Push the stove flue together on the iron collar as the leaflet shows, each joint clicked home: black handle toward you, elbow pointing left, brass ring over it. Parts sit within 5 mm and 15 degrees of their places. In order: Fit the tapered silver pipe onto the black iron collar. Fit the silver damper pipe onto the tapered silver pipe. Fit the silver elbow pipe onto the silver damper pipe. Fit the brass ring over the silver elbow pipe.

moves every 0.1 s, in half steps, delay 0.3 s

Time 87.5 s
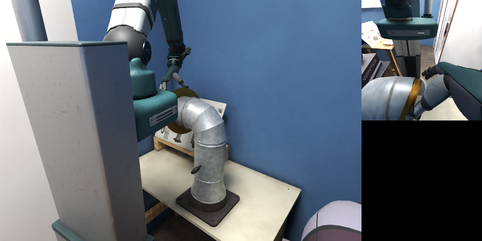C522 R496557469544580461416521449096t512489623i521606624m504606625e482447446

Rt507497499
hold
R503498495503498502500t508498500
R504496493504494505500t508498500
R506496490506494506500i501499500
R506496490506494506500
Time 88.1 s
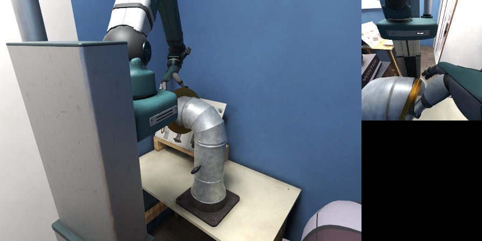C522 R496557469544581461417521449096t513488623i521606624m504606625e482447446

R506496490504494505500t508497500
R506496490504496505500i503498501
R505498491t508497499i503496501
Ri503494502
Ri503492502
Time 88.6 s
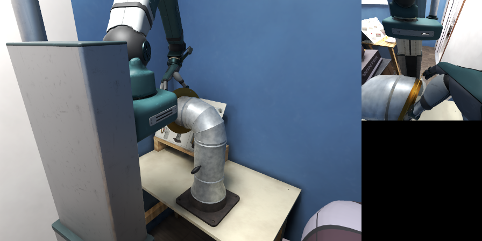C522 R497557468542585467419519445096t516487623i520607623m504606625e482445443

Rt507498500i503491503
Rt504500500i503497502
Rt501505502i502499501m500498500
R501500494501498503500t500508502i502497501
R502500492501496503500t501505501
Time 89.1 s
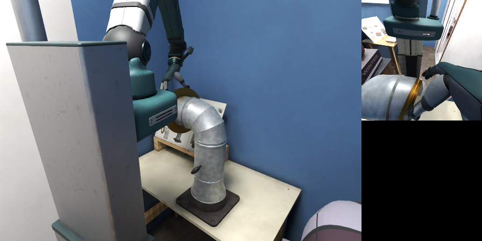C522 R497556467542585468419519445096t515488623i519605624m504606625e482444443

R501500491502496504500t502502501i502498501
R501500491504494505500t501499500i502502500m500501500
R500500496504494505500t500497500i501505499
R500500496503496502500t500497499
R500498496503496502500
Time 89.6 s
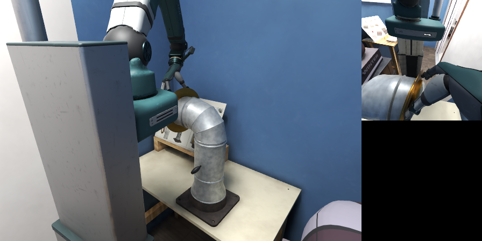C522 R498556466541586471420518443094t515493625i520601626m504604625e482443441

R502498497t500499500
Rt500499500i500501500m500501500
hold
hold
hold
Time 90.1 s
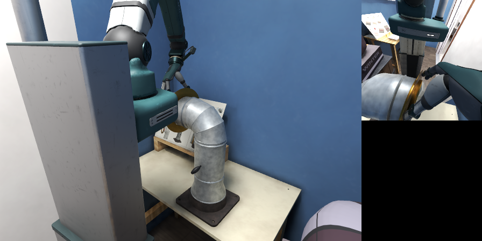C522 R498556465540588474421518441096t515490624i521604625m504605626e482442440

Rt500499500
hold
R502500497504494505500
R505500491508490507500
R507500488509488508500
R509500489510486511500t501499500i500502500
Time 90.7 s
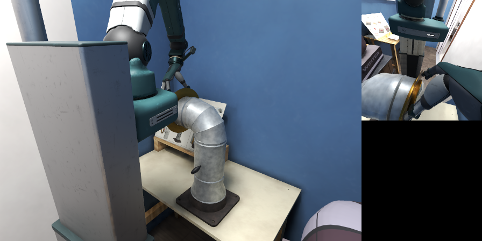C522 R498556465540588475422518440096t515489623i521604625m504606626e482442440

R509502489510484511500
R510500487510486511500
R510498487509488508500t501499500
R512498488506492506500
R510500492504496505500
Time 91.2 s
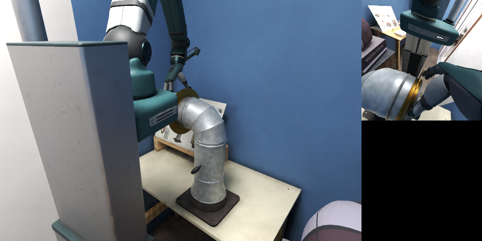C522 R500557463534593488429517432096t515488623i521605624m504606626e483438435

R509500493
R505500496
R503500495
Rt500501500
R500500500500498500500
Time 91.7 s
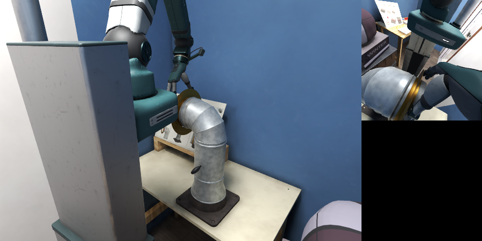C522 R503557461531595493430517430096t515487623i521606624m504606626e484436432

hold
R500500500500500500500
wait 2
R490494508500496500500
R480488518500490500500
R468478527500486500500
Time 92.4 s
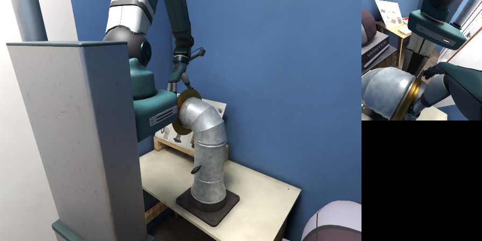C522 R503557460530595493431517430096t515488623i521606624m504606626e484436432

R461470535500484500500
R461464535500484500500
R465464533500486500500
R469468528500488500500
R473472526500488500500
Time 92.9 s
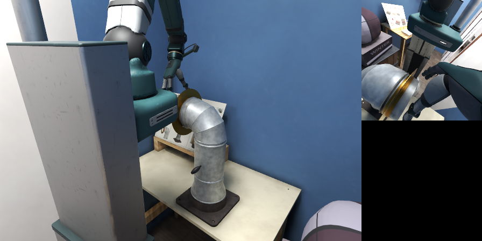C522 R495551467531595496439517423096t515488623i521606624m504606626e478435432

R477474524500490500500
R480478518500492500500
R485482514500494500500
R488486512500494500500
R492488509
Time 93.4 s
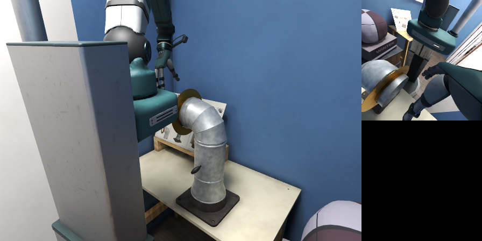C522 R487543475531595500447517417096t515488623i521606624m504606626e473434432

R494492506500498500500
R498496503
hold
hold
hold
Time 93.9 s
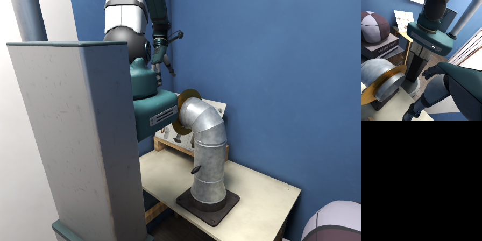C522 R484540477531595501450517415096t515488623i521606624m504606626e472434432

hold
hold
hold
hold
hold
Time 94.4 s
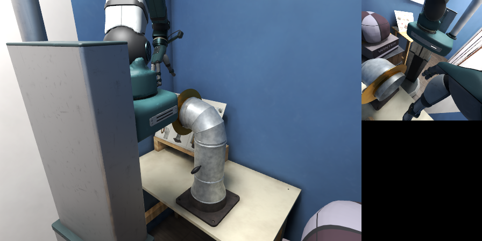C522 R484540477531595501450517415096t515488623i521606624m504606626e472434432

hold
hold
hold
hold
hold
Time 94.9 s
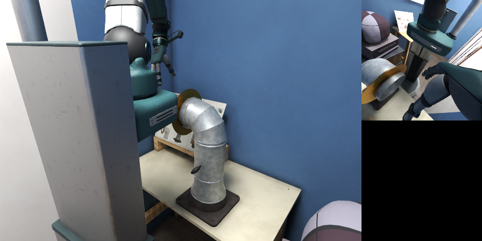C522 R484540477531595501450517415096t515488623i521606624m504606626e472434432

done
